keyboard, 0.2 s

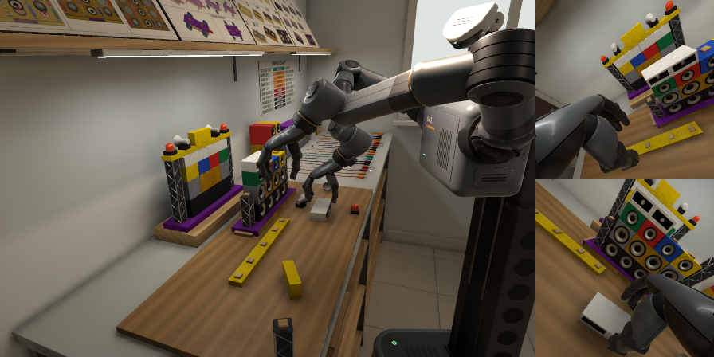R 157 434 996, 0 100 0, -94 0 34, 63, tips 17 7 124, 27 86 125, 6 86 125, -16 86 121. L 22 278 806, -2 100 -1, 99 2 -17, 43, tips 17 -16 124, 26 -76 124, 6 -76 125, -15 -77 121. Base. Camera 508, -2 34 94, 100 5 0

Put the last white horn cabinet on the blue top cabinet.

L> a2 f8 s55 q2 x1
